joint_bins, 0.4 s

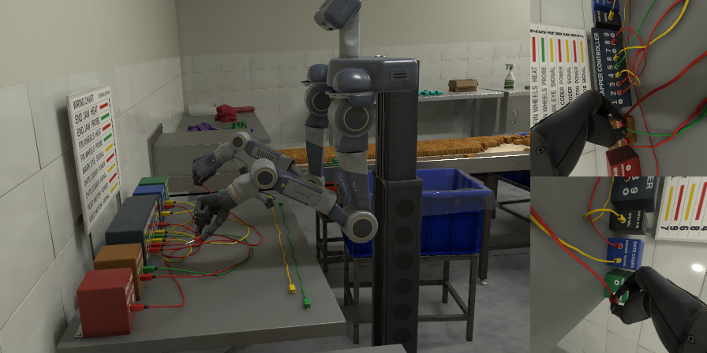R joints 3 11 15 107 2 -64 -70, 523 -357 105, 35 -65 -68, 84 54 -8, 2, tips 15 35 124, 16 59 125, 7 45 62, -10 42 56, -22 42 51. L joints 1 0 2 118 7 -64 -66, 493 230 111, 52 48 -71, -67 74 0, 2, tips 15 -35 124, 17 -58 126, 7 -45 63, -11 -43 56, -22 -42 51. Torso joints 646. Base. Camera 406 1492 589, -7 -97 -25, -100 8 -5

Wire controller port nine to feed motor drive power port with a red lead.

153 151 131 103 186 105 45 0 128 128 128 128 128 128 128 128 128 128 128 128 128 128 128 109 147 109 105 133 132 124 0 129 128 128 128 128 128 128 128 128 128 128 128 128 128 128 128 128 128 128
